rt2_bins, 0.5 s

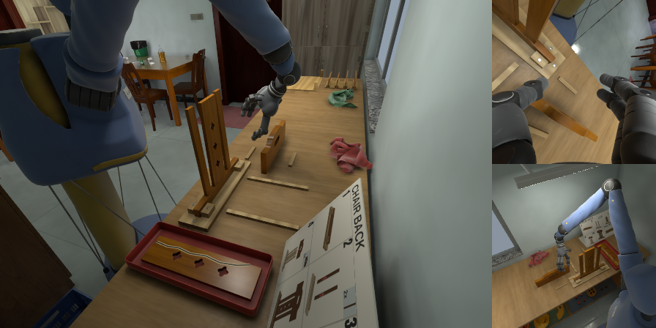R 574 -339 196, -29 53 -80, 11 85 52, 90, tips 0 -57 176, 15 55 178, -15 55 178. Base. Camera 229 -1143 587, 30 78 -55, 92 -40 -6

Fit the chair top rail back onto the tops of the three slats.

0 152 139 127 99 88 182 104 128 128 128 128 128 128 128 128 128 128 128 128
